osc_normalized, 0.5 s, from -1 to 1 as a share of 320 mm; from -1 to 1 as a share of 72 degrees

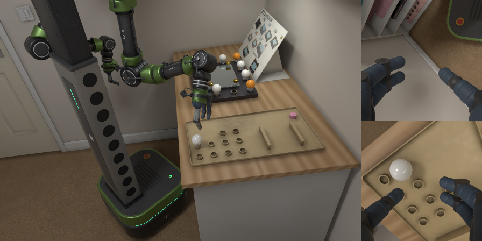R 132 -518 920, 1 0 -100, 91 41 1, 49, tips 0 -34 145, 12 32 147, -12 33 147. L 163 219 842, 39 0 -92, -92 0 -39, 46, tips 0 32 145, 12 -31 147, -12 -30 147. Base. Camera -439 -1171 1594, 46 65 -61, 75 -65 -12

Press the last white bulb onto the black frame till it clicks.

[-0.047, 0.000, -0.065, -0.002, 0.000, -0.052, 0.23, 0.000, 0.000, 0.000, 0.000, 0.000, 0.000, 0.000, 0.000, 0.000, -0.001, 0.000, 0.000, 0.000, 0.000, 0.000, 0.27, 0.000, 0.000, 0.000, 0.000, 0.000, 0.000, 0.000, 0.000, 0.000, 0.000, 0.000, 0.000]
